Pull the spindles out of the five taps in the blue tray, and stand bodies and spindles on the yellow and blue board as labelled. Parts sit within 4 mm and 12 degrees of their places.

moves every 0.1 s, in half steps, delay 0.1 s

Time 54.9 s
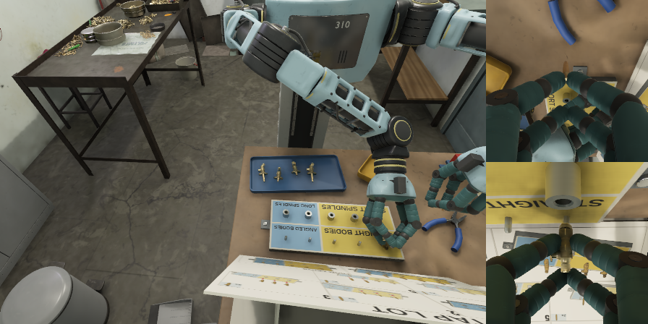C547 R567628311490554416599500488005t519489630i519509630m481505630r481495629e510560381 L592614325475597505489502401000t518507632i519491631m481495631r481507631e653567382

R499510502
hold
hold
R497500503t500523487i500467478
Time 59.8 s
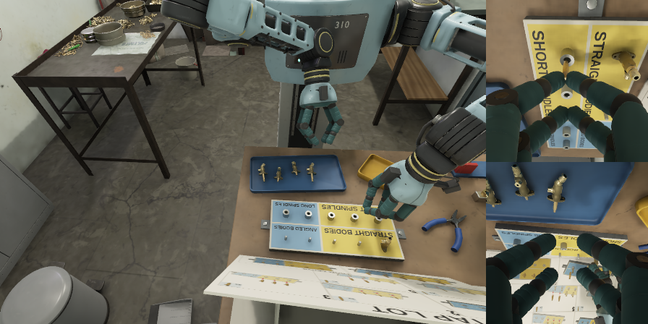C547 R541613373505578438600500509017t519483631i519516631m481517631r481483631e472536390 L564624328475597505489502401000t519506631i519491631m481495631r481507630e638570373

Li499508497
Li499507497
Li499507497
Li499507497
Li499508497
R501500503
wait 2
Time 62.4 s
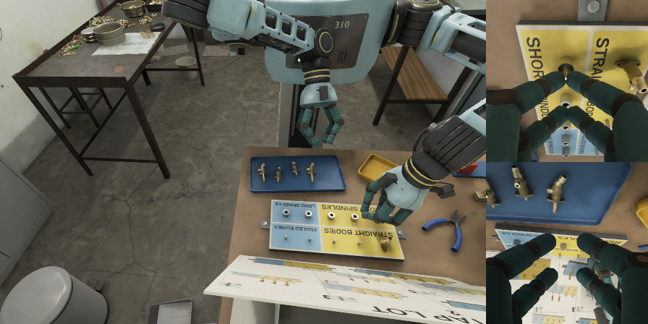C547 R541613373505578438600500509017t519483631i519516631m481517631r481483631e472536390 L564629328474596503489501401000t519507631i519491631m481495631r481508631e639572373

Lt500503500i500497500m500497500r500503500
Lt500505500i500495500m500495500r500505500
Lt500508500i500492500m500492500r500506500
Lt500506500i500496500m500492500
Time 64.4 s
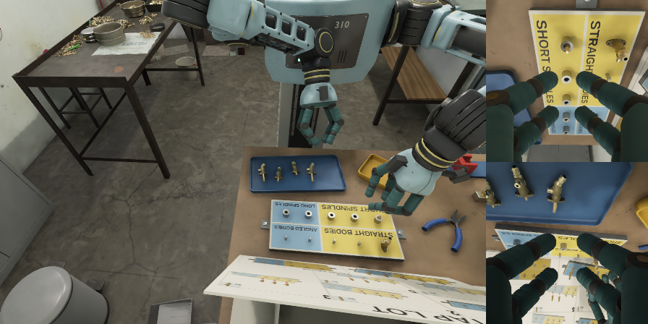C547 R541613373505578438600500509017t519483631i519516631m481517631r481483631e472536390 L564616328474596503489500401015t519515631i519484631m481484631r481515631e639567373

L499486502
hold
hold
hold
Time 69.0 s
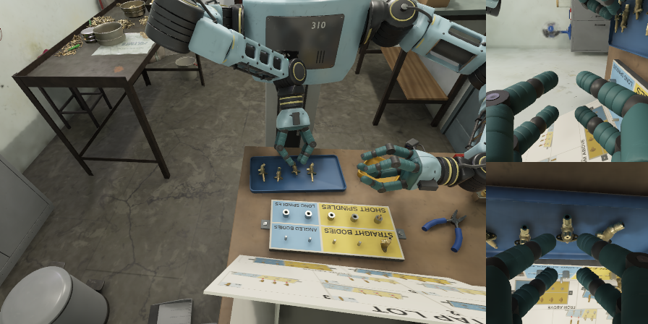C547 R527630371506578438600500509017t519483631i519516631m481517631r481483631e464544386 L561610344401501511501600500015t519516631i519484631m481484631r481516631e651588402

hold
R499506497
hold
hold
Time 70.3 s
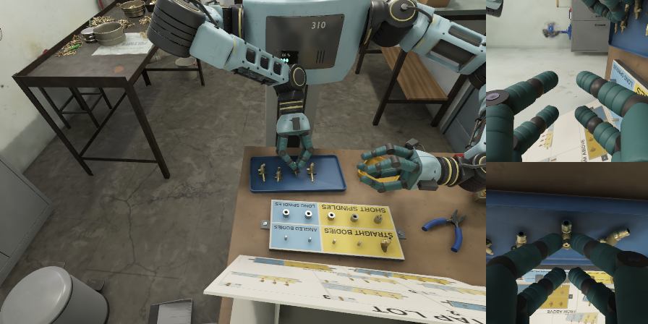C547 R527633370506578438600500509004t519490631i519510632m481508631r481492631e464546385 L561610344401501511501600500015t519516631i519484631m481484631r481516631e651588402

Rt500504498i500492496m500494497r500506497
Rt500506497i500489495m500491495r500509495
Rm500492496
Rt500506498i500489496m500492496
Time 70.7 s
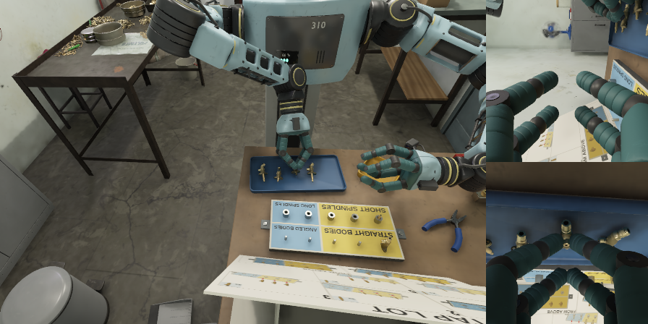C547 R527633370506578438600500509002t519490630i519509631m481506630r481494630e464546385 L561610344401501511501600500015t519516631i519484631m481484631r481516631e651588402

hold
hold
Ri500490496
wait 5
R499496502
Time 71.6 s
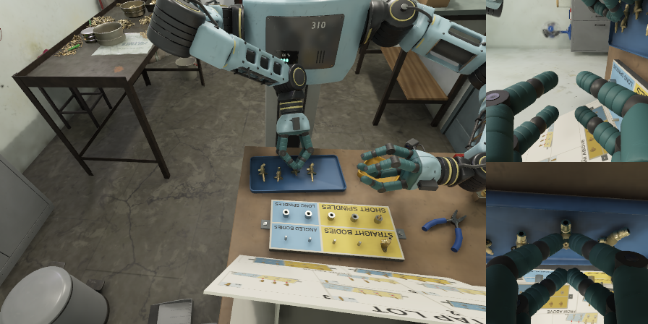C547 R527633370506578438600500509002t519490631i519508631m481506630r481494630e464546385 L561610344401501511501600500015t519516631i519484631m481484631r481516631e651588402

R499490502
R499478502
R499466502500502500500
R499454502506506496500
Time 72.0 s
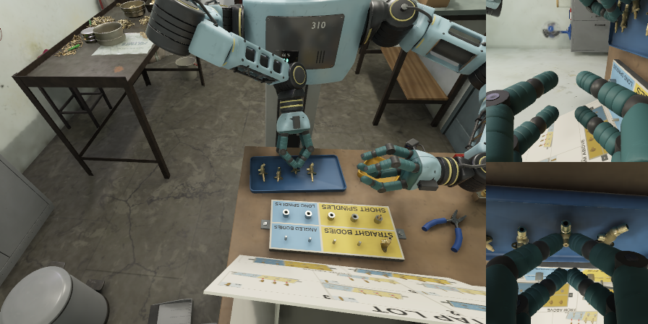C547 R527631370506578438600500509002t519490631i519508631m481506630r481494630e464545386 L561610344401501511501600500015t519516631i519484631m481484631r481516631e651588402

R499448502516518490500
R499450497536540475500
R499458493554566464500
R501466489564590452500
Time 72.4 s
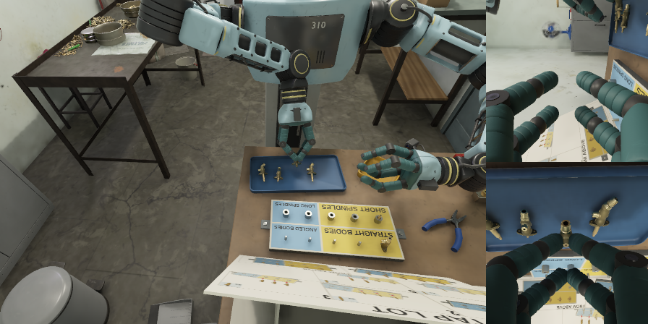C547 R527624370504584446600492496002t519490631i519508631m481506630r481494630e459542388 L561610344401501511501600500015t519516631i519484631m481484631r481516631e651588402

R502472486565608451500
R503474484559620454500
R503476484551628462500
R503478484542632471500e505512494
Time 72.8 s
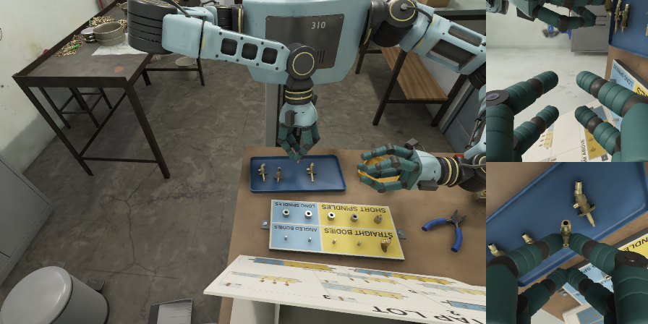C547 R528619368505597475576480439002t519490631i519508631m481506630r481494630e451547389 L561610344401501511501600500015t519516631i519484631m481484631r481516631e651588402

R505478485536632479500e514502493
R506478483528634487500e520492494
R505478485522634490500e522490495 L497498503
R505478485517634492500e523486498 L492500503
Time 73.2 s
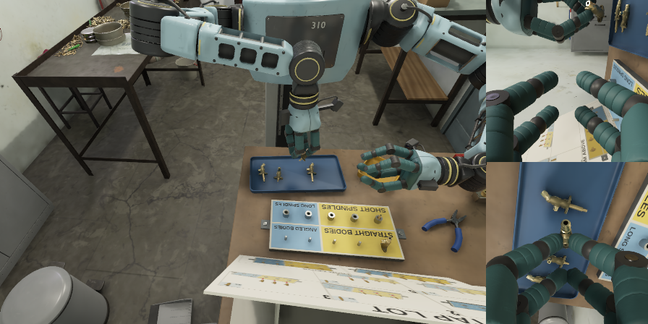C547 R529616366504600491514491401002t519490631i519508631m481506630r481494630e453548388 L561610344401501511501600500015t519516631i519484631m481484631r481516631e651588402

R504478486513634495500e520482500 L485500504
R504480486511634494500e519478502 L479502503
R503478484507636494500 L474502503
R505480485505636494500 L470504504
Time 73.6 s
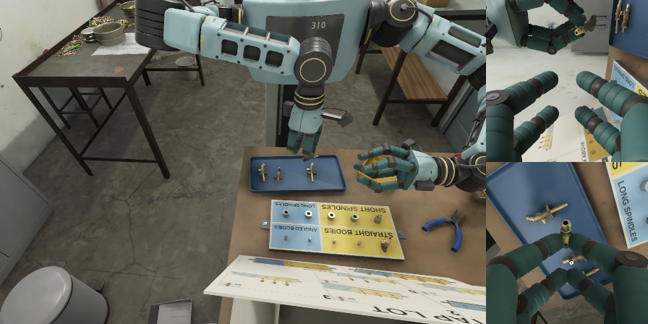C547 R529613363502600497445499417002t519490631i519508631m481506630r481494630e456545388 L559610344401501511501600500015t519516631i519484631m481484631r481516631e651588402

R505480485504636491500 L470504504
R503482484503636488500 L468504503
R503484484503636484500e499476513 L470504504
R504486482505634480500e493478515 L468504503
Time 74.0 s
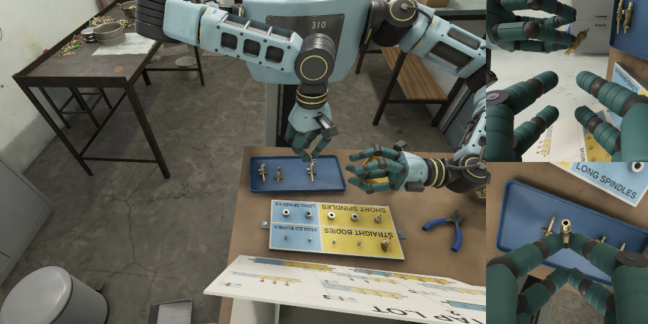C547 R530610360505600497403504475002t519490631i519508631m481506630r481494630e457542389 L554611345401500511500600500015t519516631i519484631m481484631r481516631e649589400

R505488480509634476500e488480516 L470504504499500502500e489504486
R504490478514634469500e480488515 L469504505
R504490478519634463500e471494515 L470504504
R502492477527632455500e458502516 L474504503
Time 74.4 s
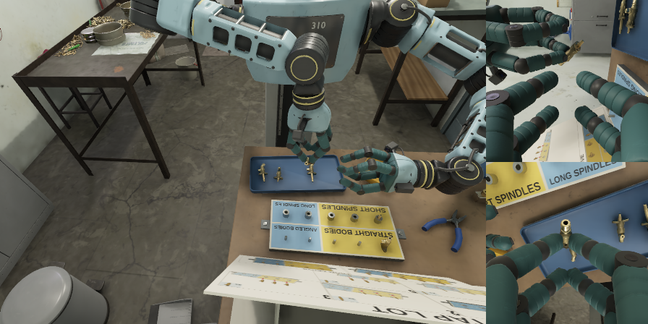C547 R532609357516599495413516546002t519490631i519508631m481506630r481494630e456538391 L549612345401500511500600500015t519516631i519484631m481484631r481516631e648590398

R501492478535628448500 L479502503
R501492478545622437500
R500494480552614427500
R499496484549592428500
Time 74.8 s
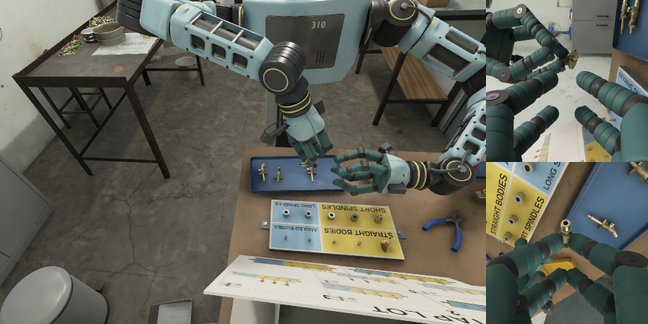C547 R533607353540592495468519593002t519490631i519508631m481506630r481494630e448539394 L547613345401500511500600500015t519516631i519484631m481484631r481516631e646591397

R497498488542570438500
R495498491526542457500
R497498497
hold
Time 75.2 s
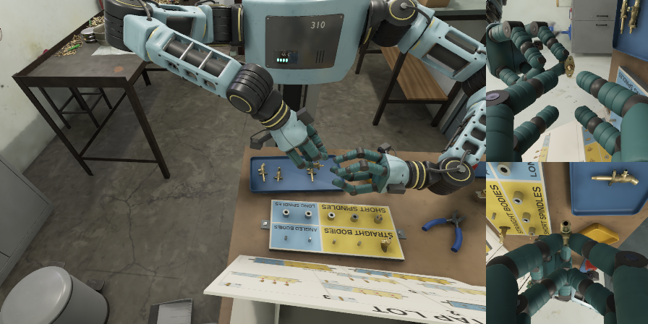C547 R533607351564576493508502600002t519490631i519508631m481506630r481494630e437548397 L546613345401500511500600500015t519516631i519484631m481484631r481516631e646591397

R499498502502502496500
hold
hold
L488502501500498500500
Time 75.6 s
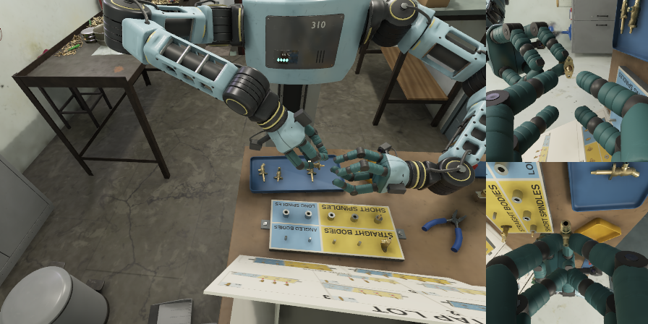C547 R533607351566575493510500599002t519490631i519508631m481506630r481494630e435549397 L546613345401500511500600500015t519516631i519484631m481484631r481516631e646591397

L477504502501496503500
L470504504
L468502503501496503500
L471500504
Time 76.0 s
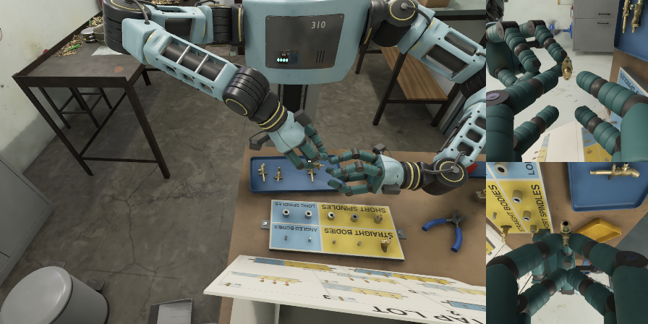C547 R533607351566575493510500599002t519490631i519508631m481506630r481494630e435549397 L543613345400499510499600500015t519516631i519484631m481484631r481516631e646592396

L476500504
hold
hold
L497498503500500500500
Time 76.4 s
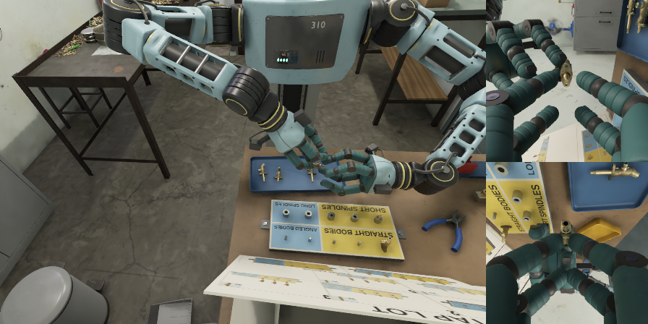C547 R533607351566575493510500599002t519490631i519508631m481506630r481494630e435549397 L540613345400498509498600500015t519516631i519484631m481484631r481516631e644593395

L497498501
Lt500495500i500505500m500504500r500496500
hold
Lt500495500i500505500m500504500
Lt500495500i500505500m500504500r500496500
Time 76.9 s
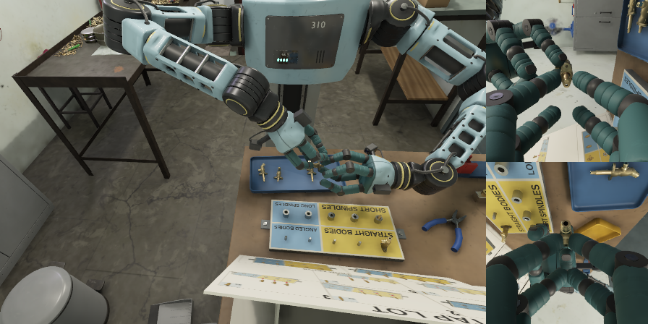C547 R533607351566575493510500599002t519490631i519508631m481506630r481494630e435549397 L539613345400498509498600501007t519512631i519488631m481487631r481513631e644593395

Lt500495500i500505500m500504500r500496500
Lt500495500i500505500m500504500r500496500
Lt500500499i500500499m500504500r500496500
Lt500500499i500500499m500504500r500496500
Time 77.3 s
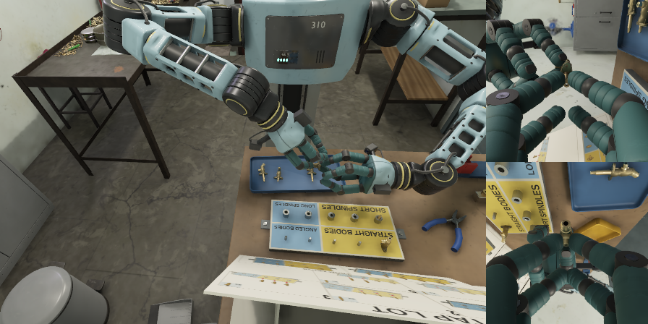C547 R533607351566575493510500599002t519490631i519508631m481506630r481494630e435549397 L540613345400498509498600501001t519508632i519491632m481491631r481509631e644593395

Lm500504500r500496500
Lt500494498i500508497m500504498r500496498
Lt500491497i500514495m500509495r500491495
Lt500489496i500517493m500513493r500487493
hold
hold
Lr500489494
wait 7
Rt500503499i500495498m500496498r500504498
Rt500499500i500501500m500499500r500499500
Rt500498500i500502500m500502500r500498500
Rt500496500i500504500m500504500r500496500
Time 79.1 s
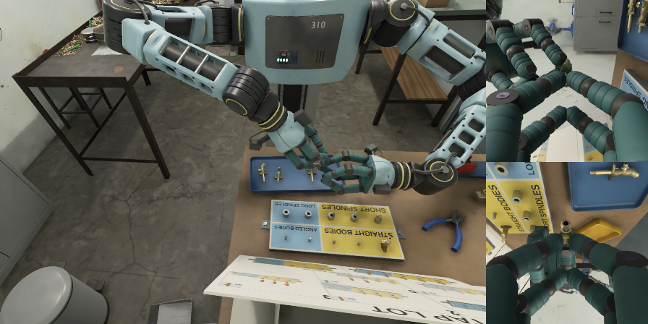C547 R533607351566575493510500599003t519490631i519509631m481506630r481493630e435549397 L540613345400498509498600501000t519507631i519492631m481494630r481506630e644593395

Rt500491500i500510500m500511500r500490500
hold
Rt500495500i500507500m500509501r500492501
hold
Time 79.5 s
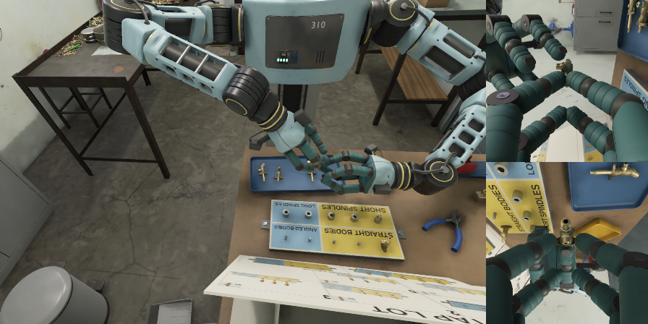C547 R533607351566575493510500599018t519482631i519516632m481514630r481486631e435549397 L539613345400498509498600501000t519507631i519492631m481494630r481506630e644593395

hold
Rr500498500
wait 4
R497496503
R491490505
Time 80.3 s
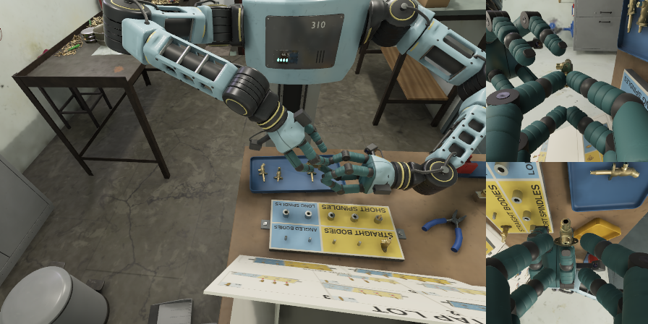C547 R533607351566575493510500599023t519481631i519519631m481518631r481481631e435549397 L539613345400498509498600501000t519507631i519492631m481494630r481506630e644593395

R482480505495494502500t500496500i500504500m500505500r500496500 L499498502497500501500
R476474504483480503500 L498498504493500501500
R473474505464456507500m500504500 L498496504479500501500
R476482504441428512500 L500492504459500503500
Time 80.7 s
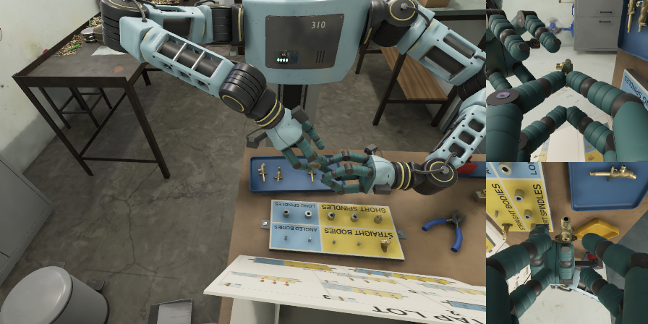C547 R531604351566575493507503600028t519478631i519522632m481521631r481478631e434549399 L539613345400498509498600499000t519507631i519492631m481494630r481506630e644594395

R480488504422406517500 L500488504440500505500
R483494503410392518500e494520499 L500486504424500507500
R485498504407384519500 L499486506414500509500
R487498505405380520500 L500486509410500509500
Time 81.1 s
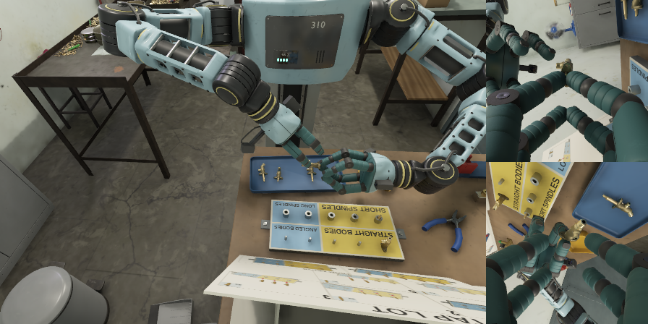C547 R528602351563577494464536586031t519477631i519523632m481523631r481477631e431552400 L539612345400498509496596473000t519507631i519492631m481494630r481506630e644594396

R487498505407376521500 L500484509410500509500
R487498505407374519500 L501486512410500509500
R487498505409374520500 L501486512408500508500
R488498503412372519500e497518497 L500490513408500508500
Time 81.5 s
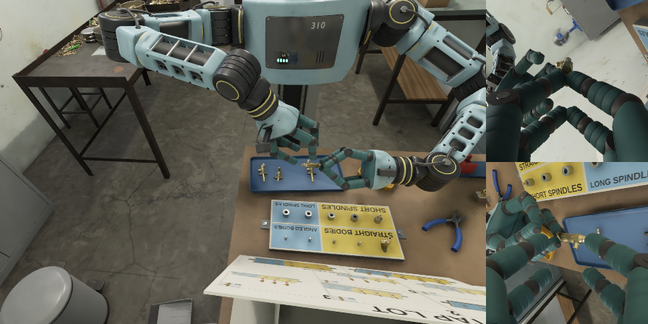C547 R526602352559581494422559520031t519477631i519523632m481523631r481477631e431555399 L540610346401498510492572431000t519507631i519492631m481494630r481506630e644596397

R488500503414372520500e503516493 L500490515410500509500
R488500503416370519500e503512495 L501492516412500510500
R487502505419372518500 L501494516421500508500
R489502504424376517500 L500496513435500507500
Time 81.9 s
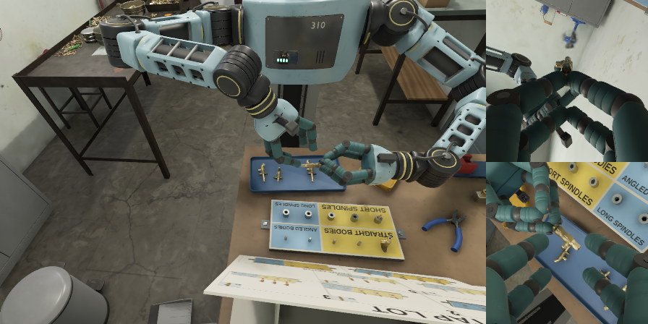C547 R524602352554584494430541441031t519477631i519523632m481523631r481477631e431558399 L540609348401499511490531405000t519507631i519492631m481494630r481506630e645598399

R494510504436394514500 L500498509456500504500
R504520502453420511500 L499498506474500503500
R511528501470450508500
R515528500485474504500
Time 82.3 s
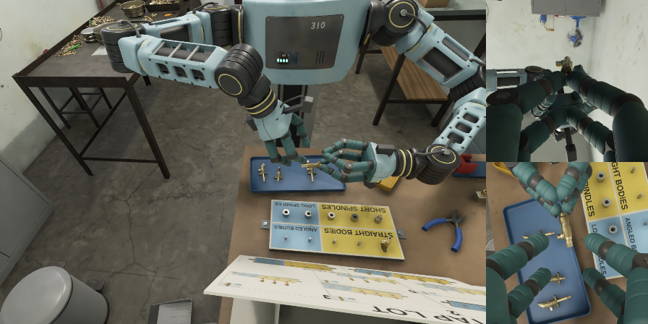C547 R523603352551586495477507403031t519477631i519523632m481523631r481477631e431561398 L540608350401500511489502401000t519507631i519492631m481494630r481506630e645600401

R513522501493488501500
hold
hold
L499498502
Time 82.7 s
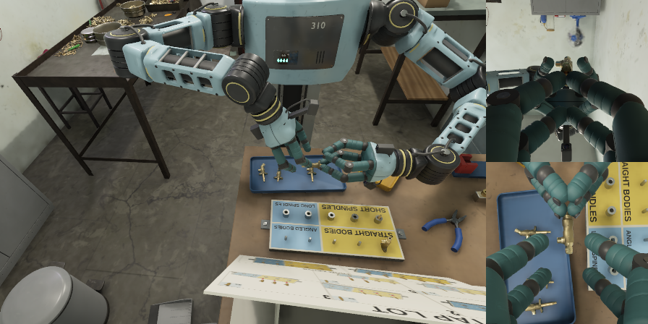C547 R525607352550587495489500401031t519477631i519523632m481523631r481477631e433563396 L540608350401499511489500401000t519507631i519492631m481494630r481506630e645600401

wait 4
L501498503
hold
hold
hold
R504510500497498497500
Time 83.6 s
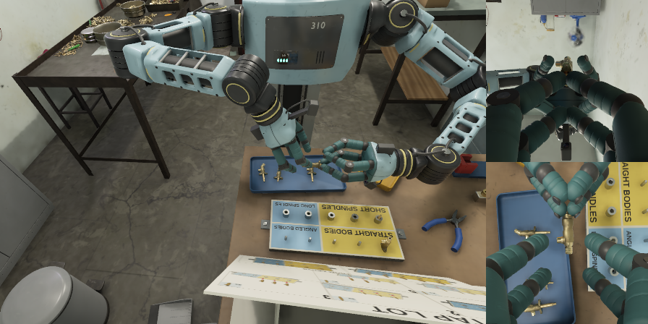C547 R525608352550586495489500401031t519477631i519523632m481523631r481477631e433563396 L540608350401499511489500401000t519507631i519492631m481494630r481506630e645600401

R509520500495498491500
R513530500494496489500
R516532499494498489500
R513528500
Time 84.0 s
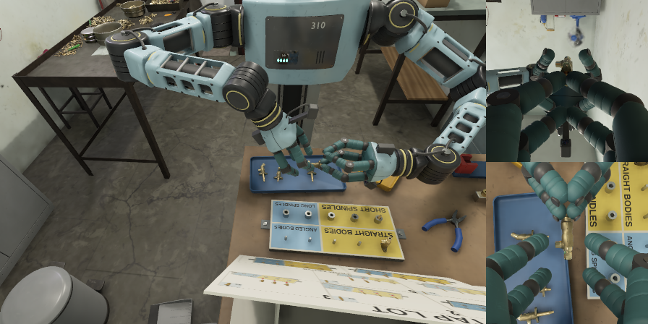C547 R526611352553584494490499401031t519477631i519523632m481523631r481477631e432565396 L540608350401499511489500401000t519507631i519492631m481494630r481506630e645600401

R513524501
R508514502
hold
hold
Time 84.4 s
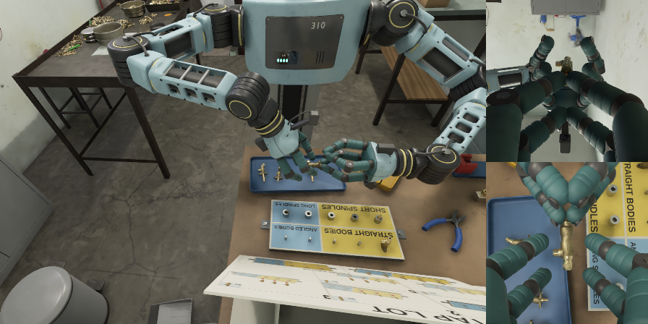C547 R528614351555583493490498401031t519477631i519523632m481523631r481477631e432567396 L540608350401499511489500401000t519507631i519492631m481494630r481506630e645600401

Rt500505500i500494500m500495500r500505500
hold
Rt500505500i500494500m500495500r500505500
Rt500505500i500494500m500495500r500505500
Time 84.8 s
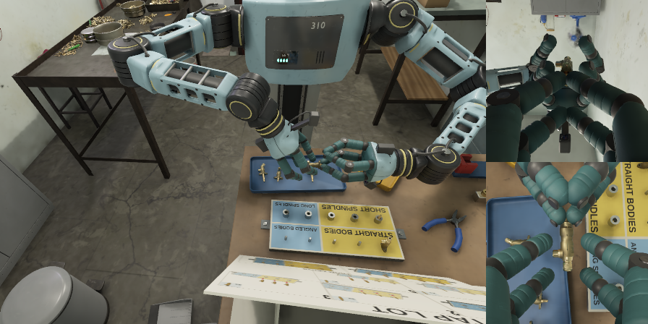C547 R528614351556583493490498401022t519481631i519519632m481520631r481480631e433567396 L540608350401499511489500401000t519507631i519492631m481494630r481506630e645600401

Rt500505500i500494500m500495500r500505500
Rt500505500i500494500m500495500r500505500
Rt500505500i500494500m500495500r500505500
Rt500505500i500494500m500495500r500505500
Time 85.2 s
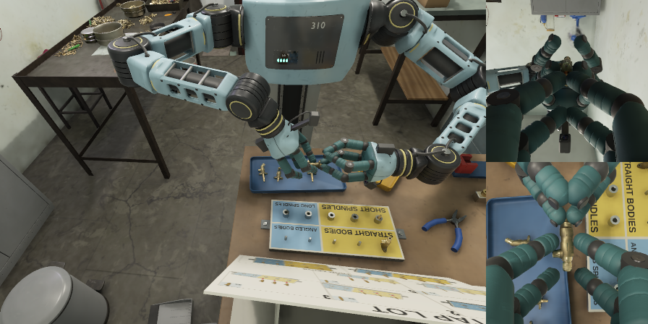C547 R528614351556583493490498401011t519486631i519513632m481514631r481486631e433567396 L540608350401499511489500401000t519507631i519492631m481494630r481506630e645600401

Rt500505500i500499499m500495500r500505500 Li500517492
Rt500500499m500495500r500505500
Rm500495500r500505500
Rt500499499m500495500r500505500
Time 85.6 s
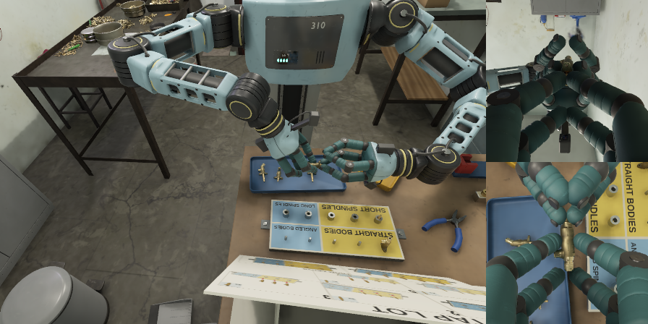C547 R528614351556583493490498401009t519488631i519513632m481509631r481491631e433567396 L540608350401499511489500401000t519507631i519492631m481494630r481506630e645600401

Rt500506498i500492497m500494497r500506497
Rt500514495i500481492m500483491r500516491
hold
Ri500482492m500485492
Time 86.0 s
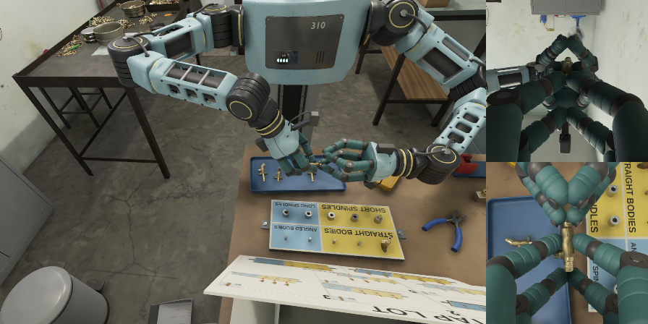C547 R528614351556583493490498401006t519490630i519512631m481506630r481494630e433567396 L540608350401499511489500401000t519507631i519492631m481494630r481506630e645600401

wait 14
Lt500495498i500508496m500506497r500494497
Lt500501500i500501500m500500499r500500501
Lt500502500i500498500m500498500r500502500
Lt500504500i500496500m500496500r500504500
Lt500507499i500493499m500494500r500506499
Lm500494500r500506500
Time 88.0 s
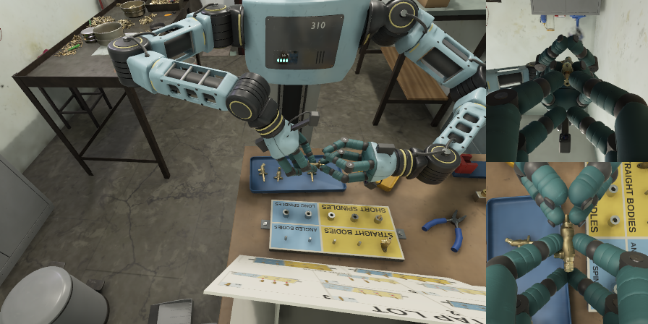C547 R528614351556583493490498401006t519490630i519512631m481505630r481495630e433567396 L540608350401499511489500401005t519510631i519489632m481491630r481508630e645600401

Lt500504500i500496500m500495501r500505501
Li500499500
Lm500498501r500502501
hold
Lm500499500
Lr500501500
L504500502
L513498501
